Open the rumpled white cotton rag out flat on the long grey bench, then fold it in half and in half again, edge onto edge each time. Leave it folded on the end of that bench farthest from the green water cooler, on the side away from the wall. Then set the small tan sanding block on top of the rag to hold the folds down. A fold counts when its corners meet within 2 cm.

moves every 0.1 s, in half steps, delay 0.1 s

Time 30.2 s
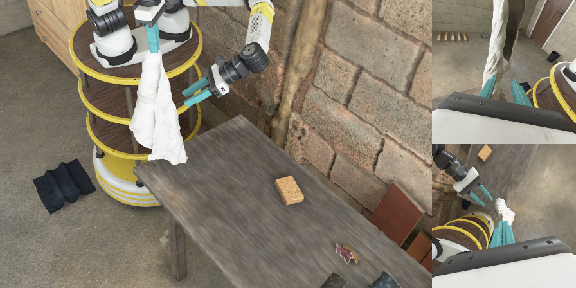C546 R466709540504600494474496404002e416663616 L487765551418556487485500599040e547719648

hold
hold
hold
hold
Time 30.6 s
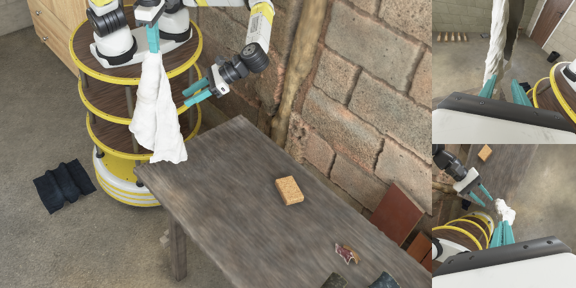C546 R466709540504600494474496404002e416663616 L487765551418556487485500599040e547719648

hold
hold
hold
hold
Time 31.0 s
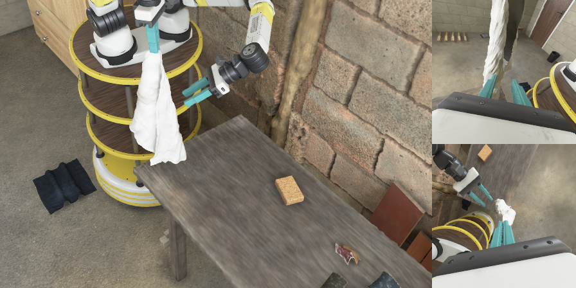C546 R466709540504600494474496404002e416663616 L487765551418556487485500599040e547719648

hold
hold
hold
hold
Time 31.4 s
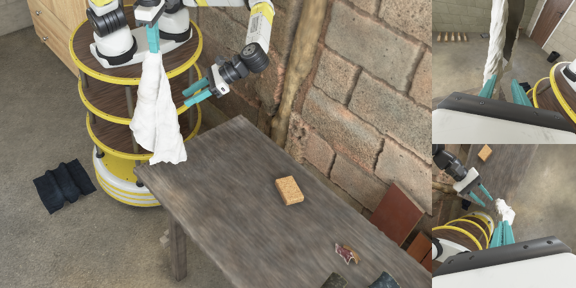C546 R466709540504600494474496404002e416663616 L487765551418556487485500599040e547719648

hold
hold
hold
hold
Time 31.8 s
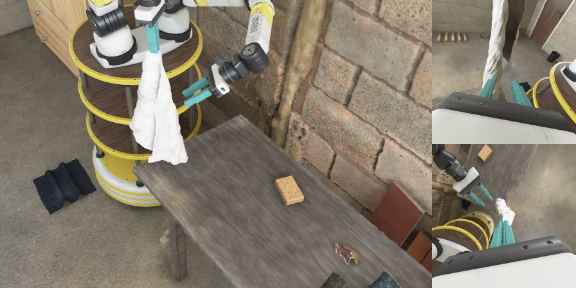C546 R466709540504600494474496404002e416663616 L487765551418556487485500599040e547719648

hold
hold
hold
hold
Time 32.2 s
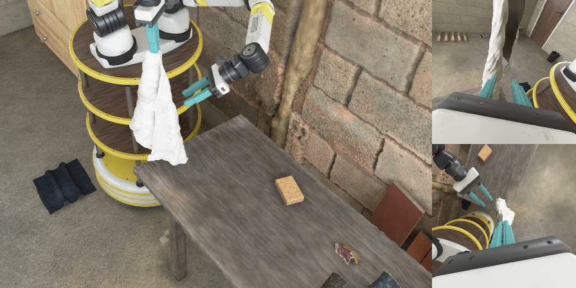C546 R466709540504600494474496404002e416663616 L487765551418556487485500599040e547719648

hold
hold
hold
hold
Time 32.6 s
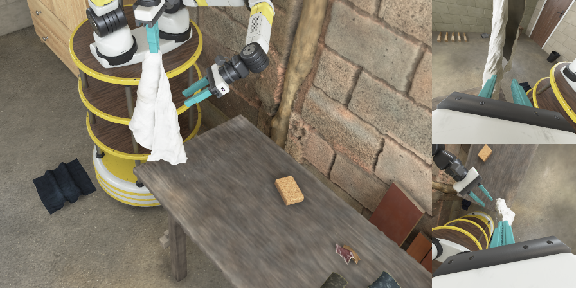C546 R466709540504600494474496404002e416663616 L487765551418556487485500599040e547719648

hold
hold
hold
hold
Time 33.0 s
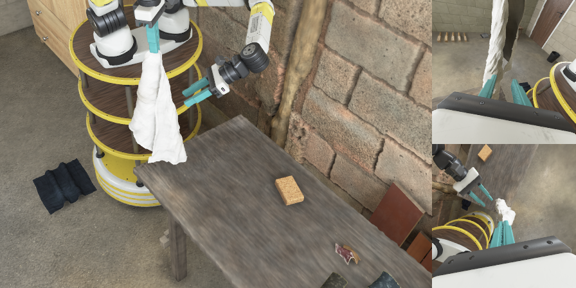C546 R466709540504600494474496404002e416663616 L487765551418556487485500599040e547719648

hold
hold
hold
hold
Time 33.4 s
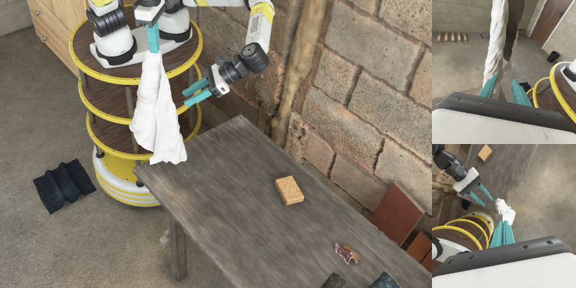C546 R466709540504600494474496404002e416663616 L487765551418556487485500599040e547719648

hold
L494498505500500500496
L487496509500500500495
L478492515
L468492516
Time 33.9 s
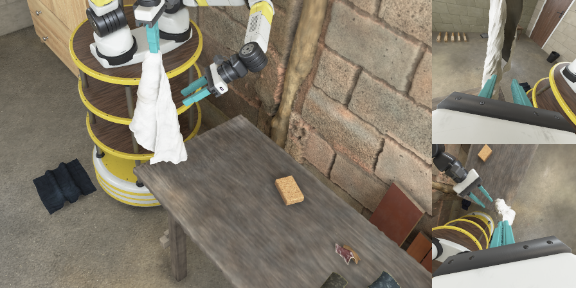C546 R466709540504600494474496404002e416663616 L484765553418556487484500599037e548717649

L461496511
L457502504
L453506500
L453508497
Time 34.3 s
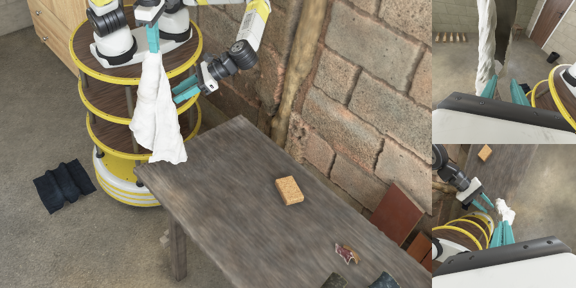C546 R466709540504600494474496404002e416663616 L475765554418556487485500599035e546715649

L456508497
L462508497
L470506498
L482504498
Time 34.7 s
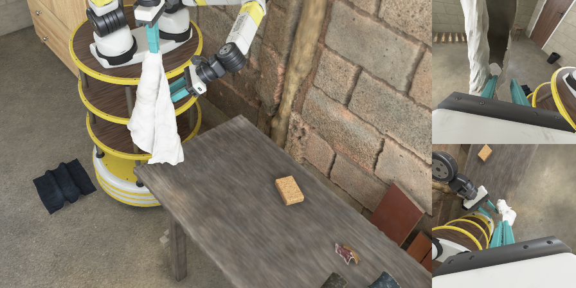C546 R466709540504600494474496404002e416663616 L467767553418556487485500599035e544715646

hold
hold
hold
hold
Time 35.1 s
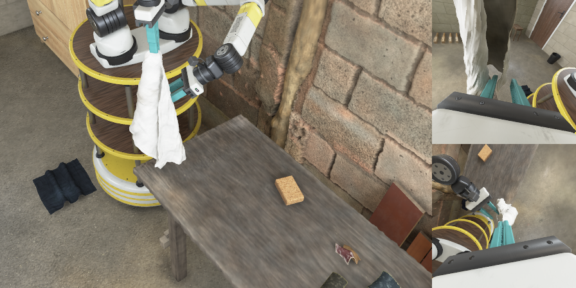C546 R466709540504600494474496404002e416663616 L466767552418556487485500599035e544715646

hold
hold
hold
hold
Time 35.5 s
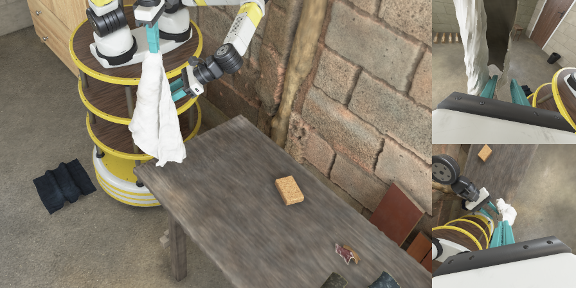C546 R466709540504600494474496404002e416663616 L466767552418556487485500599035e544715646

hold
hold
hold
hold
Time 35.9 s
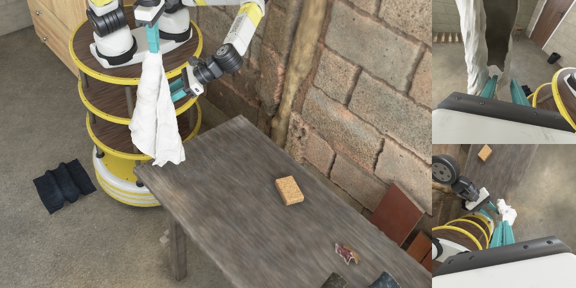C546 R466709540504600494474496404002e416663616 L466767552418556487485500599035e544715646

hold
hold
hold
hold
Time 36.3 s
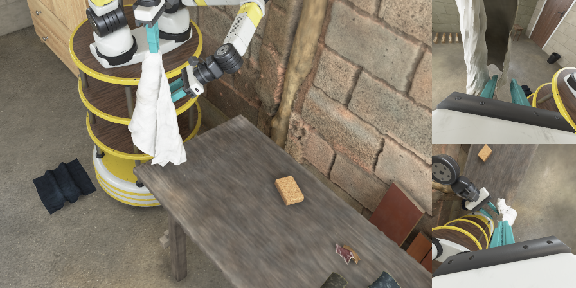C546 R466709540504600494474496404002e416663616 L466767552418556487485500599035e544715646

hold
hold
hold
hold
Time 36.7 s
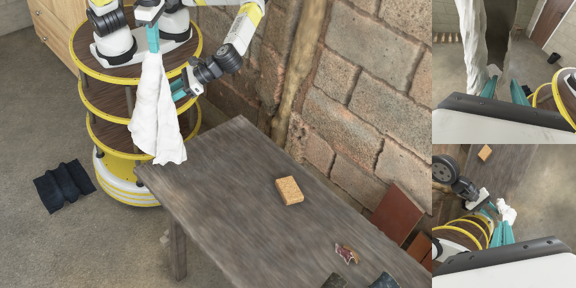C546 R466709540504600494474496404002e416663616 L466767552418556487485500599035e544715646

hold
hold
hold
hold
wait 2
